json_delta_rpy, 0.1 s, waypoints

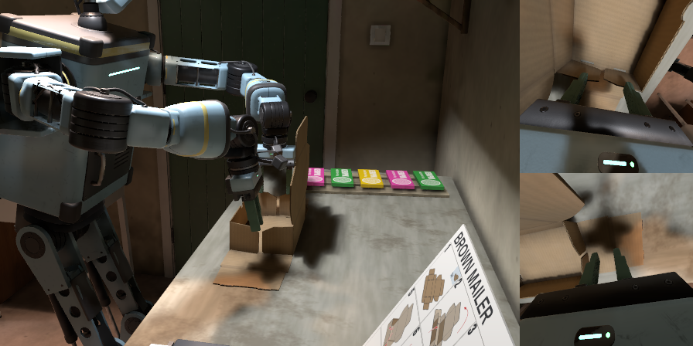R 510 -201 109, 20 -1 -98, 5 -100 2, 26. L 496 100 85, 1 2 -100, -100 -3 -1, 65. Base. Camera 741 -1236 556, -20 93 -30, 98 21 0

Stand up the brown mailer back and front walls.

{"right": {"position": {"x": 8.2, "y": -75.8, "z": -18.7}, "rotation": {"roll": -2.5, "pitch": 7.6, "yaw": -0.1}, "grip": 0.00}, "left": {"position": {"x": -1.3, "y": 1.4, "z": -15.4}, "rotation": {"roll": 0.4, "pitch": -0.8, "yaw": 0.0}, "grip": 0.60}, "base": {"forward": -0.1, "left": -0.1, "turn_left": 0.0}}
